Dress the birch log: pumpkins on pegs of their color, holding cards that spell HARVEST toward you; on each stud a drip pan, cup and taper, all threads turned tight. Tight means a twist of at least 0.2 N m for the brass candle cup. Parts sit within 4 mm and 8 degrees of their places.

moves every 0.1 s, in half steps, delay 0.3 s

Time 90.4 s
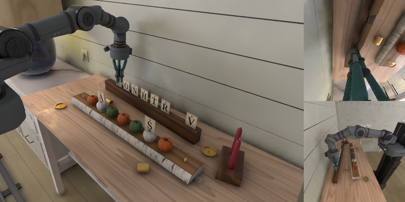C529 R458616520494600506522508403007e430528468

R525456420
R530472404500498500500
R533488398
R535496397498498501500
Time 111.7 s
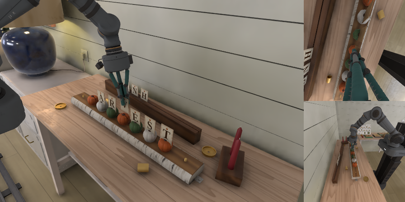C529 R475604435519597483527479406007e419496430

R499510498
R497520499498502501500
R497522499
R500518500
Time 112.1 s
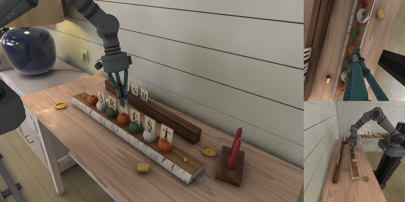C529 R475604435519597483527478406007e418496430

hold
R500502500
hold
hold
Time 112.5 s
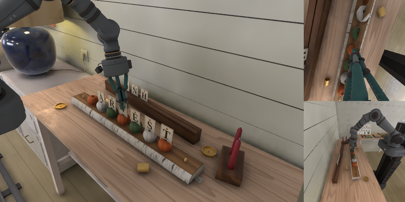C529 R475608435519597482527477406007e419499431

R500508500
R500514500500500500507
R500510500
hold
hold
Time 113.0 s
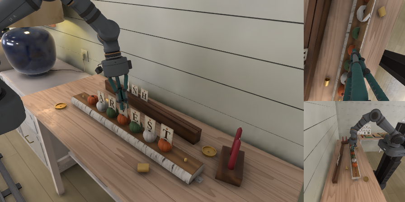C529 R475609435519597482527477406007e419499431

hold
hold
R500472500500500500512
R502442504503502501500
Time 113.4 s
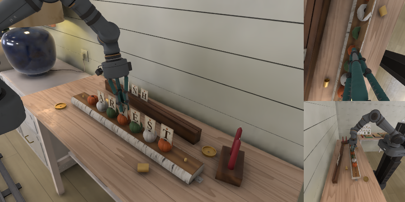C529 R475610435519597482527477406014e420500431

R513434527505502504500
R524444553507502510515
R537470578511504512500
R545496592513504511500
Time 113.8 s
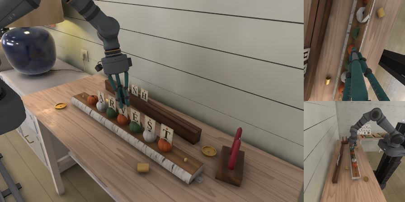C529 R475606435519597482526478406018e418496430

R546510598510504510500
R546512598510504510500
R546516598512502509500
R545518592514502508500
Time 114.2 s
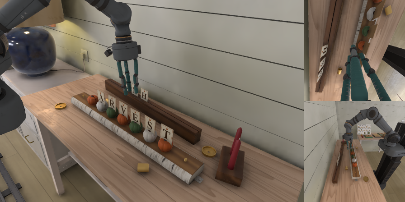C529 R482596451511599489525487404036e426497435

R537524576511504508500
R528526555510502506500
R514520531506500503500
hold
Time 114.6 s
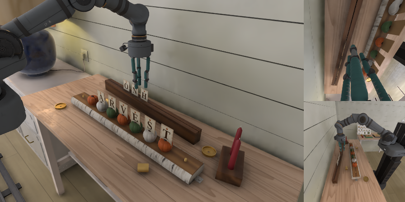C529 R492599471503600496523495403036e441509445

hold
hold
R504524503
R505546504e501536506
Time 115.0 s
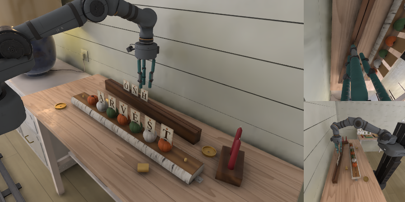C529 R496603479499600499522499403036e448516447

R501550502e498534505
R496544497500500500472
R498534496
R499522498
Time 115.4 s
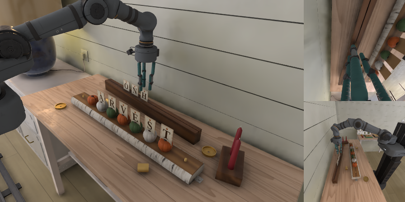C529 R496608479500600500522500402036e448519448

R500510500
hold
hold
hold
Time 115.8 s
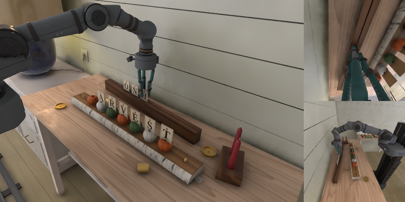C529 R496615479499600500522500403025e449524448

R496476500
R486452499500500500497
R452452496500498500500
R417468495500496500500
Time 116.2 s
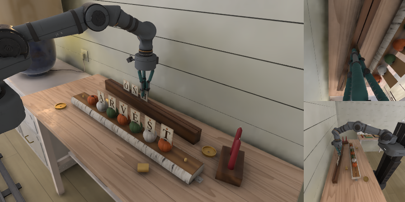C529 R495616479500600500522500403008e449524448

R400480495
R396486493498498501500
R398490492498496501500
R398490492498496501500
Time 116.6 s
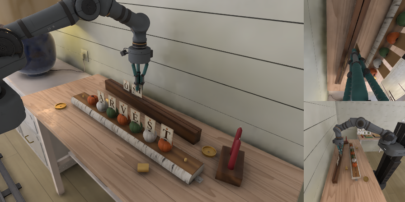C529 R486607478500600501524501403007e439513447

R398488492498496501500
R396488493e420468487
R399490494498496501500e423476487
R403494493
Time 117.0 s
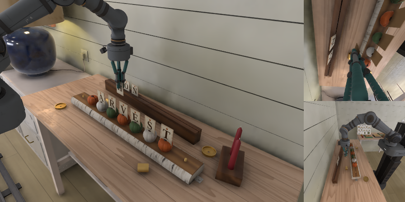C529 R463604477500600501526501403007e420503446

R419504494498498501500
R441514496498498501500
R470512498
hold
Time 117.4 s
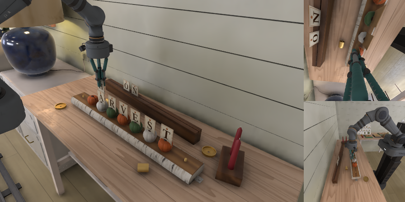C529 R443602476501600501528501404007e403496442

hold
R497510499
R495518498
R496520497
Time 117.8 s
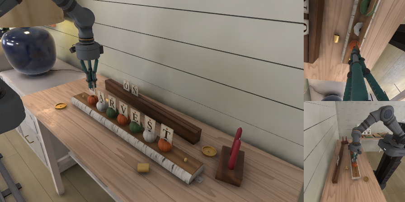C529 R432604475501600500529500404007e398495442

R500516500
hold
R500502500
hold
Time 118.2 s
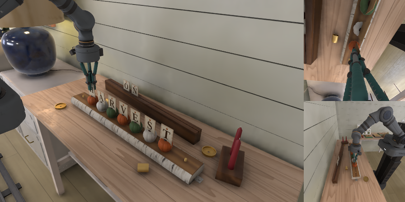C529 R432607475500600500529500404007e398496442

hold
R500508500
R500514500500502500507
R500510500
R500502500500500500500
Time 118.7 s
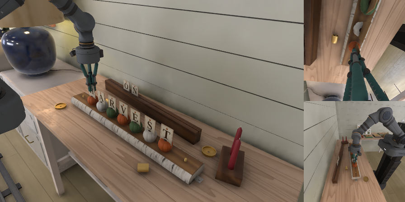C529 R432608475500600500529500404007e399497443

hold
hold
hold
R500470500500500500512
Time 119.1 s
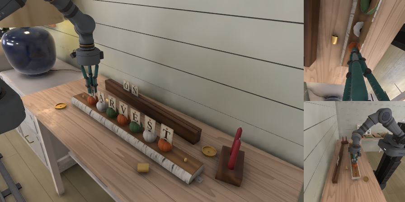C529 R432610475500600500529500404014e399498443

R494442501
R462438505500494500500
R428452510498490501540
R403472514498490501540
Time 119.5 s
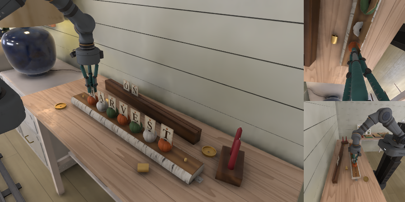C529 R432609475500600500529500404014e398497442

R392488515500490500538
R391496513500488500500
R395504512498488501500
R406532512498488501500
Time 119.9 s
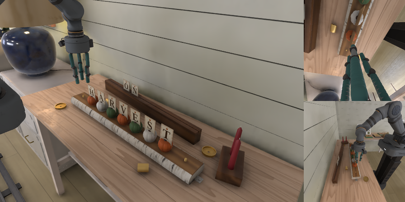C529 R418597477500600500534500406042e387489439

R423564512500488500500
R447588508501486502500
R468598504501486502500
R485592501501490502500e513548545
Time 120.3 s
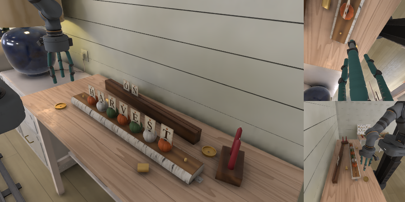C529 R395599480500600500543500409071e374488440

R496574500501492502500
R503540501
R500512500502498499500
hold
